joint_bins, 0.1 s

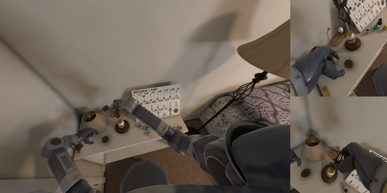R joints -6 26 -38 92 7 -70 44, 480 100 265, -3 35 -94, 98 17 4, 9, tips 15 31 124, 15 64 125, 7 45 63, -10 43 56, -22 42 51. L joints -3 -1 39 96 38 -85 -57, 383 272 142, -8 -19 -98, -91 42 0, 26, tips 15 -18 124, 15 -76 126, 6 -44 74, -10 -40 66, -21 -39 60. Torso joints 715. Base. Camera 108 -17 832, 62 -15 -77, -23 -97 0

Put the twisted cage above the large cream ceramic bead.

129 123 128 121 125 139 127 0 128 128 128 128 128 128 128 128 128 128 128 128 128 128 128 128 128 128 128 128 128 128 70 128 128 128 128 128 128 128 128 128 128 128 128 128 128 128 128 128 128 128
